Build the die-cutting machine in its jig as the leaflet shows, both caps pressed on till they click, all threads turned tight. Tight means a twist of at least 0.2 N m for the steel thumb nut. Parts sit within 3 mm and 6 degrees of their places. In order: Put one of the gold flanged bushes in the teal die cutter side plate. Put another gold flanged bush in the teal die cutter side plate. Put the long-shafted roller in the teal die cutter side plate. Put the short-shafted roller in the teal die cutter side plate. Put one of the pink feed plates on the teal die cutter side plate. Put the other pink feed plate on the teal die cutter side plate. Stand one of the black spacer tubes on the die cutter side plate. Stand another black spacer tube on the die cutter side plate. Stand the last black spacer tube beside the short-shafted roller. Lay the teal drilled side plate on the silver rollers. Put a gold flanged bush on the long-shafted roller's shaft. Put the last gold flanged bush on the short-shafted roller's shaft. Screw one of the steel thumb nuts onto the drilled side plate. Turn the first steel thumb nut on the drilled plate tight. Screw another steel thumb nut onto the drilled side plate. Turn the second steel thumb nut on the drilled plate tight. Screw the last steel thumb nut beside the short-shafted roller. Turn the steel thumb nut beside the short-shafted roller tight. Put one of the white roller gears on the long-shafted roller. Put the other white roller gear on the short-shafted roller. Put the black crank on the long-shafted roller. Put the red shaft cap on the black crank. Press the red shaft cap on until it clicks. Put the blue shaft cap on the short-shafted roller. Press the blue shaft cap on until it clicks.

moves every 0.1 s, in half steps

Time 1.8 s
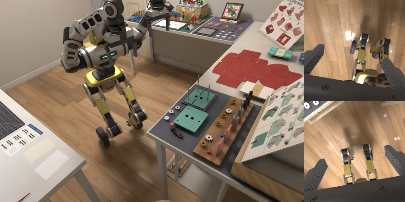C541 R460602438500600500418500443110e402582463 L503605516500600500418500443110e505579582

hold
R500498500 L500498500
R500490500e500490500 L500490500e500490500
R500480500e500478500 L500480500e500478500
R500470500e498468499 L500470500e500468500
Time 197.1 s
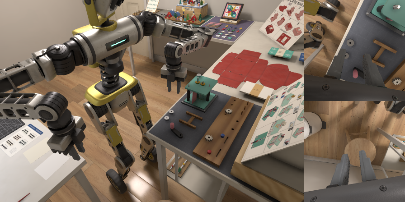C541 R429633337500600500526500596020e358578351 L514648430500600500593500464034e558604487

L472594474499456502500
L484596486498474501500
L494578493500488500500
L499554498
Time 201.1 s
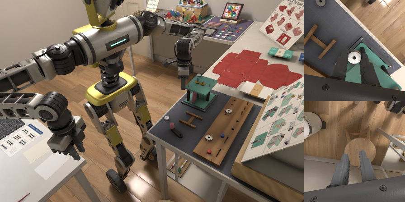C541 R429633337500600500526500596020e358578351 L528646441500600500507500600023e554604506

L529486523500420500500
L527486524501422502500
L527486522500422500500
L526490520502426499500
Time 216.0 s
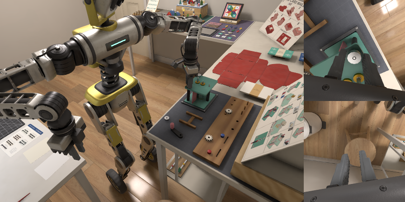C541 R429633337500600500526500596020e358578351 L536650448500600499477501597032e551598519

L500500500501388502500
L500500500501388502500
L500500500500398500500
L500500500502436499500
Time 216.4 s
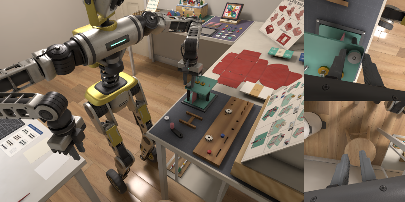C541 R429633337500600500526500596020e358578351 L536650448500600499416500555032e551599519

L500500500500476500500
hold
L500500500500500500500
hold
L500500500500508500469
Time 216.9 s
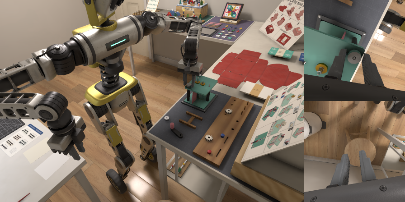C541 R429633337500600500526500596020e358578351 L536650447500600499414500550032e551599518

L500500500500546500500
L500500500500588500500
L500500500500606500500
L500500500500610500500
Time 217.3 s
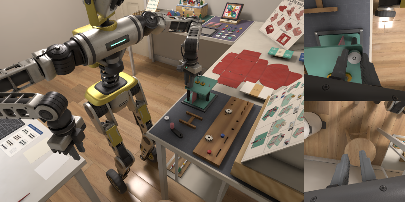C541 R429633337500600500526500596020e358578351 L536650448500600500451500587024e551598518

L500500500500612500500
L500500500500612500500
L500500500499610498500
L500500500499610498500
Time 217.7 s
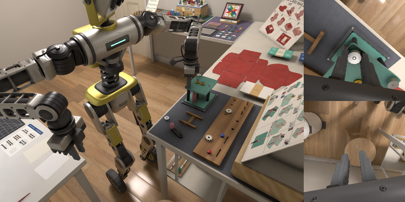C541 R429633337500600500526500596020e358578351 L536650448500600500531500595024e551598518

L500500500500612500500e504488499
L500500500500612500500
L500500500500610500500
L500500500500610500500
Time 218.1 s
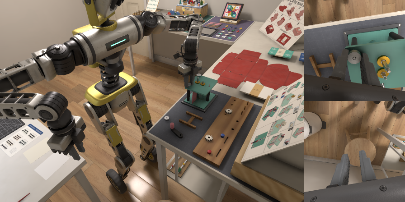C541 R429633337500600500526500596020e358578351 L536650448500600500591500541024e552596518

L500500500500610500500
L500500500500612500500
L500500500498612501500
L500500500498610501500
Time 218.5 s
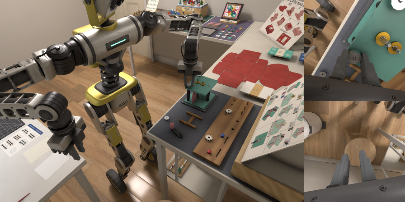C541 R429633337500600500526500596020e358578351 L536650448500600500592500461024e552595518

L500500500500610500500
L500500500499612498500
L500500500499612498500
L500500500500610500500
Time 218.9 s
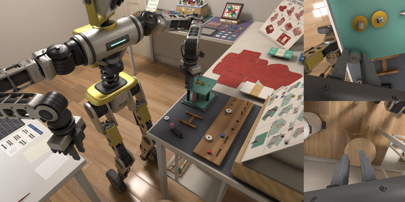C541 R429633337500600500526500596020e358578351 L536650448500600500534500406024e552595518

L500500500500610500500
L500500500500612500500
L500500500500612500500
L500500500500610500500
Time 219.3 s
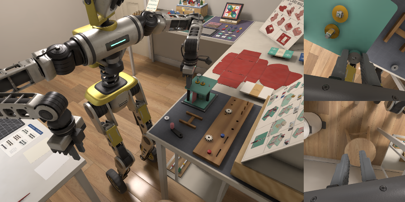C541 R429633337500600500526500596020e358578351 L536650448500600500454500411024e552594518

L500500500500610500500
L500500500499610498500e502492501
L500500500498612499500
L500500500500604500500
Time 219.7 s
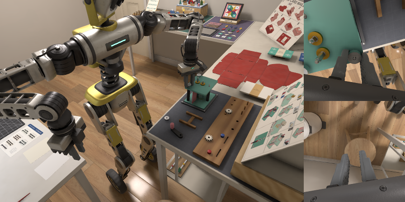C541 R429633337500600500526500596020e358578351 L536650447500600499404500474024e552593518

L500500500500566500500
hold
hold
hold
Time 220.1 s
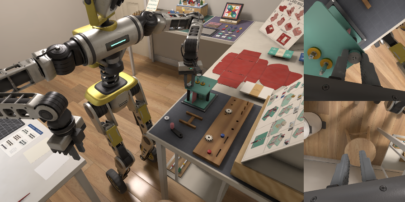C541 R429633337500600500526500596020e358578351 L536650447500600499400500503024e552593518

L500500500500498500510
L500500500500490500508
L500500500500454500500
L500500500500414500500
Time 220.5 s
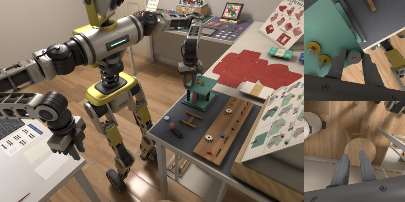C541 R429633337500600500526500596020e358578351 L536650447500600499402500479032e552593518

L500500500500396500500
L500500500501392502500
L500500500501390502500
L500500500500388500500
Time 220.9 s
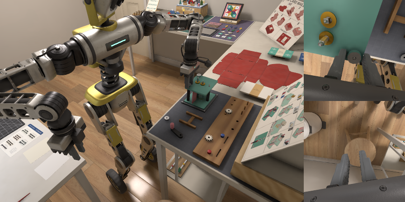C541 R429633337500600500526500596020e358578351 L536650447500600500448499415032e552594518

L500500500500388500500e500498500
L500500500501390502500
L500500500501390502500
L500500500500388500500
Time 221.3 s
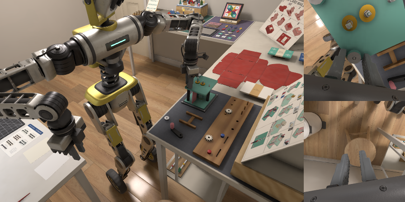C541 R429633337500600500526500596020e358578351 L536650447499600499527500404032e552594518

L500500500500388500500
L500500500500390500500
L500500500500390500500
L498500501501390502500
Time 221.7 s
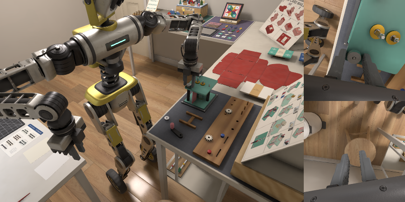C541 R429633337500600500526500596020e358578351 L536650448500600499589500455032e552595518

L500500500501390502500
L500500500500388500500
L500500500500388500500e500498500
L500500500500390500500
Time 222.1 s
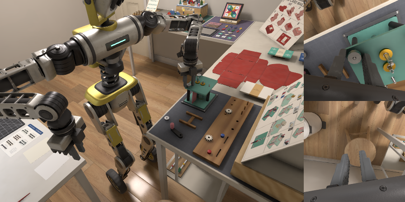C541 R429633337500600500526500596020e358578351 L536650448500600499594501535032e551596519

L500500500500390500500
L500500500501390502500
L500500500501390502500
L500500500502388499500
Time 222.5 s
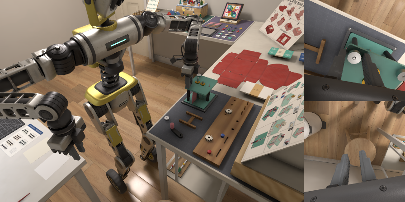C541 R429633337500600500526500596020e358578351 L536650448499600499538501593032e551597519

L500500500502388499500
L500500500500390500500
L500500500500390500500
L500500500500390500500e500500500
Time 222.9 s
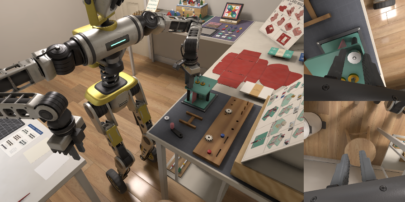C541 R429633337500600500526500596020e358578351 L536650447500600500458500591032e551598518

L500500500501390502500
L500500500501396502500
L500502500500434500500
hold
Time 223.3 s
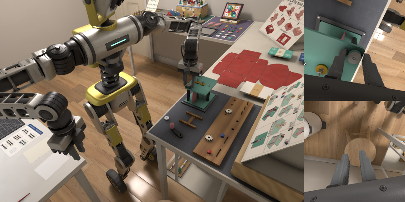C541 R429633337500600500526500596020e358578351 L536651448500600499414500551032e551599518

L500500500500496500500
hold
hold
L500500500500546500468
L500500500500592500500
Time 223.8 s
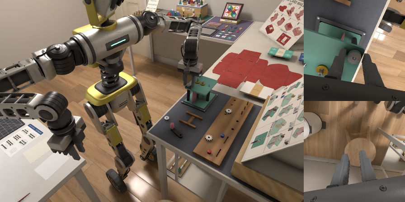C541 R429633337500600500526500596020e358578351 L536650448500600500421500561031e551599518

L500500500500610500500
L500500500499612498500
L500500500499612498500
L500500500500610500500
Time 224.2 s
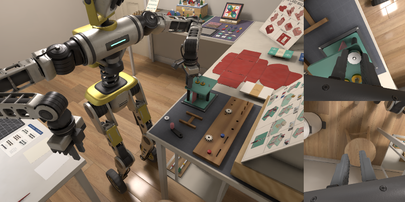C541 R429633337500600500526500596020e358578351 L536651448500600500491500600024e551598518

L500500500500610500500
L500500500500610500500
L500500500500612500500
L500500500500612500500
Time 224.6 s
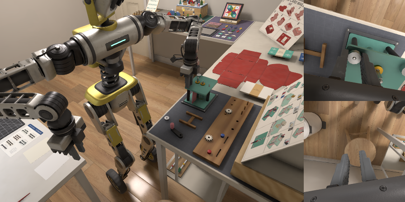C541 R429633337500600500526500596020e358578351 L536651448500600500567500574024e551597518

L500500500498610501500e502488501
L500500500498610501500
L500500500500612500500
L500500500500612500500
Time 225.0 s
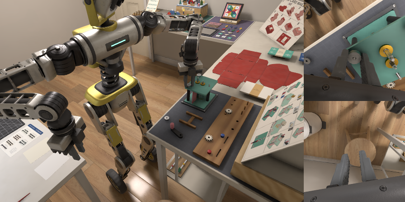C541 R429633337500600500526500596020e358579351 L536651448500600500599500512024e552596518

L500500500500610500500
L500500500500610500500
L500500500498610501500
L500500500498612501500
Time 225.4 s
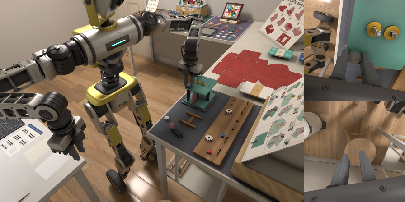C541 R429633337500600500526500596020e358579351 L536651448499600500569500428024e552595518

L500500500499612498500
L500500500499610498500
L500500500500610500500
L500500500500612500500
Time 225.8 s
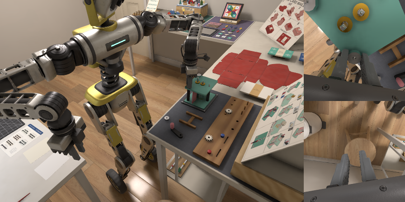C541 R429633337500600500526500596020e358579351 L536651448500600500494500400024e552595518

L500500500498612501500e501488504
L500500500498610501500
L500500500500610500500
L500500500499610498500
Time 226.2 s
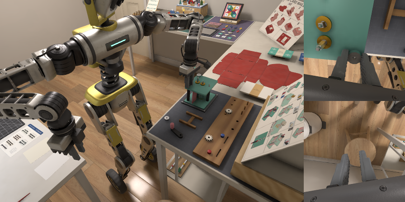C541 R429633337500600500526500596020e358578351 L536651448499600500422499437024e552593518

L500500500499612498500
L500500500500604500500
L500498500500564500500
L500498500500524500500
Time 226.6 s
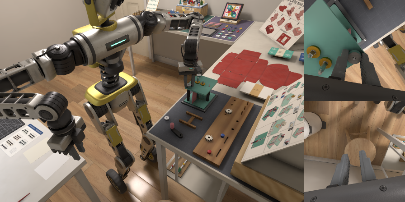C541 R429633337500600500526500596020e358578351 L536651448500600500400500500024e552593518

hold
hold
hold
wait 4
L500496500500498500510
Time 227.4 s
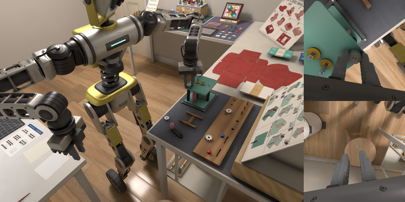C541 R429633337500600500526500596020e358578351 L536651447500600500400500503026e552593518

L500496500500490500507
L500498500500456500500
L500502500500418500500
L500502500500400500500
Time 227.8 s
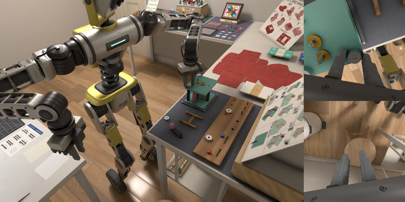C541 R429633337500600500526500596020e358578351 L536650447500600499408500462031e552593518

L500500500501396502500
L500500500501394502500
L500500500500394500500
L500500500500394500500e500498500
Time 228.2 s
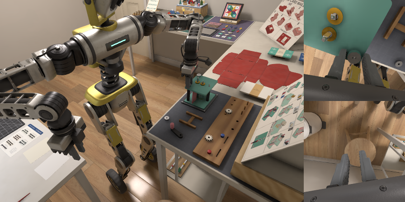C541 R429633337500600500526500596020e358578351 L536650447500600499462499408031e552594518

L500500500500394500500
L500500500501394502500
L498500501501396502500
L500500500500396500500
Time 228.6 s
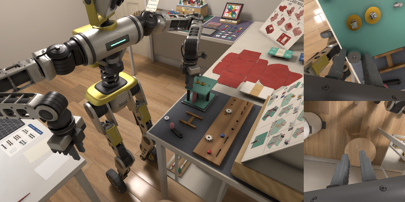C541 R429633337500600500526500596020e358578351 L536650447500600500538500407031e552595518

L500500500500394500500
L500500500500394500500
L500500500500394500500
L500500500501394502500
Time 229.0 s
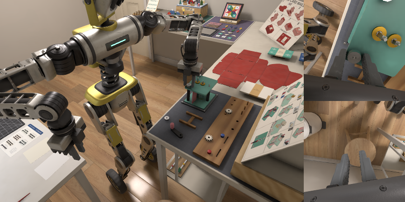C541 R429633337500600500526500596020e358578351 L536650448500600500592500462031e552596518

L500500500501394502500
L500500500500394500500e500500500
L500500500500396500500
L500500500500396500500
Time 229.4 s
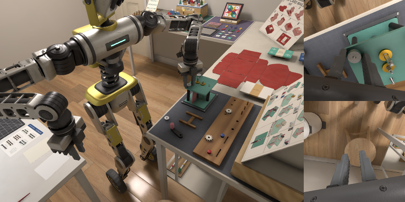C541 R429633337500600500526500596020e358578351 L536650447500600499596501529031e551596518

L500500500500394500500
L500500500500394500500
L500500500501402502500
L500500500501438502500
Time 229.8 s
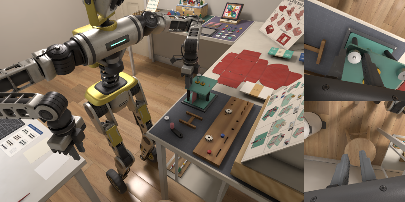C541 R429633337500600500526500596020e358578351 L536650447499600499543501590031e551597519

L500500500500476500500
hold
hold
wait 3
L500502500
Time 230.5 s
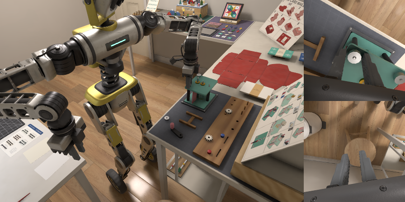C541 R429633337500600500526500596020e358578351 L536650448500600499539501592031e551597519

hold
hold
hold
L500500500500542500469
L500500500500586500500
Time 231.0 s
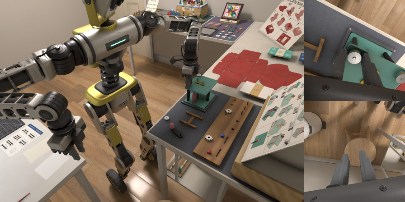C541 R429633337500600500526500596020e358578351 L536651448500600499550501587023e551597519

L500500500500602500500e503490497
L500500500499602498500
L500500500499602498500
L500500500500602500500
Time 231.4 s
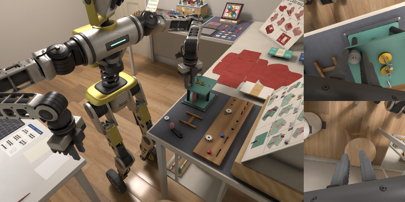C541 R429633337500600500526500596020e358578351 L536651448500600499596501529023e551596518

L500500500500604500500
L500500500500604500500
L500500500499602498500
L500500500499602498500
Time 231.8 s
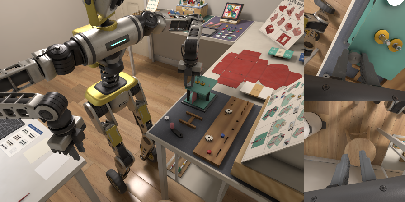C541 R429633337500600500526500596020e358578351 L536651448500600500589500454023e552595518

L500500500500602500500
L500500500500602500500
L500500500500604500500
L500500500500604500500
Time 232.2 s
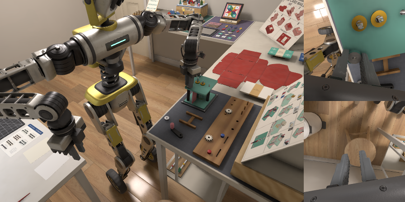C541 R429633337500600500526500596020e358578351 L536651448500600500532500405023e552595518

L500500500498602501500
L500500500498602501500
L500500500500604500500
L500500500500598500500
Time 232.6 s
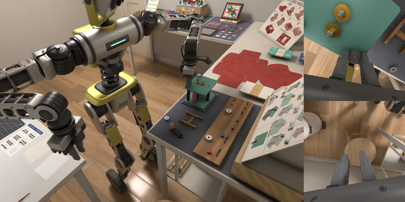C541 R429633337500600500526500596020e358578351 L536651448499600500458500409023e552595518

L500500500500562500500
L500500500500524500500
hold
hold
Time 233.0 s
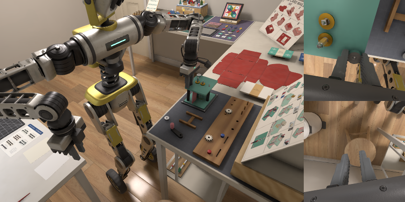C541 R429633337500600500526500596020e358578351 L536651448499600500436500424024e552594518

L500500500500526500500
L500500500500548500500e502492501
L500500500500536500500
hold
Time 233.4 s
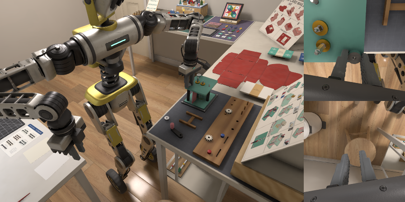C541 R429633337500600500526500596020e358578351 L536651448499600500420500440024e552593518

hold
L500500500498526501500
L500500500498548501500
L500500500499536498500
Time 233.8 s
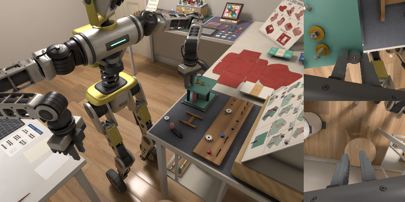C541 R429633337500600500526500596020e358578351 L536651448499600499411499455024e552593518

hold
hold
L500500500500524500500
L500500500500546500500
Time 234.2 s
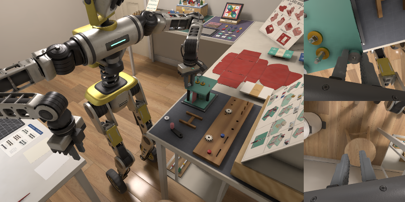C541 R429633337500600500526500596020e358578351 L536651447500600499406500466023e552593518

L500500500500536500500
hold
hold
L500500500500526500500
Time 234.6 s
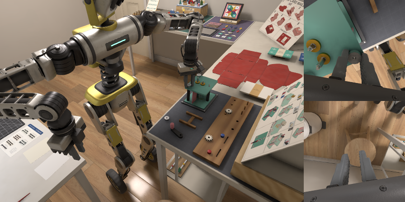C541 R429633337500600500526500596020e358578351 L536651447500600499402500481023e552593518

L500500500500548500500
L500500500500536500500
L500500500500514500500
hold
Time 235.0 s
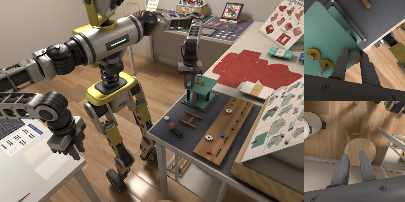C541 R429633337500600500526500596020e358578351 L536651447500600499400500504024e552593518

hold
L500500500500502500510
hold
L500500500500500500500
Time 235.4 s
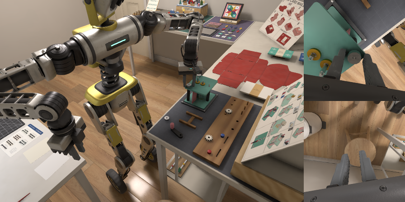C541 R429633337500600500526500596020e358578351 L536651447500600499400500504034e552593518

hold
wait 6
L500496500
L501474502
L498454499500494500500
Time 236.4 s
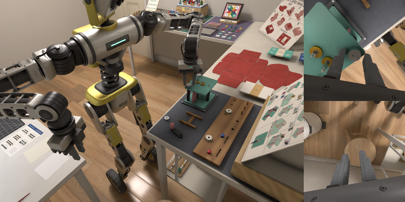C541 R429633337500600500526500596020e358578351 L536647448500600499400500504034e552592518

L488462487500470500500
L477486475500442500500
L471506469500426500500
L468516467500420500500
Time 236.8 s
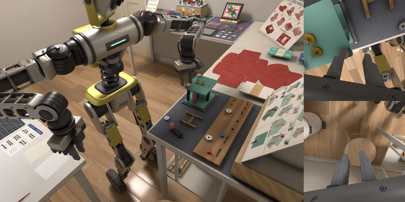C541 R429633337500600500526500596020e358578351 L531645442500600499408500461034e555595512

L466520468501418502500e511528449
L468520467501418502500e507530450
L468520467500418500500e503536449
L469522469500418500500
